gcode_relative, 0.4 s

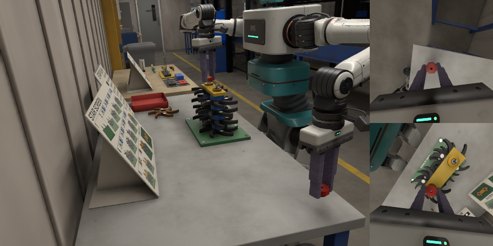R 340 -16 1016, 0 0 -100, 87 49 0, 34. L 251 632 857, 0 0 -100, 94 33 0, 34. Base. Camera 657 1160 1272, -16 -92 -35, -98 20 -8

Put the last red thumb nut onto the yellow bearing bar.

T1 G91 G1 X0.0 Y0.0 Z0.0 A0.1 B0.0 C-47.5 S24.3
T2 G91 G1 X0.0 Y0.0 Z0.0 A0.0 B0.0 C0.0 S0.5
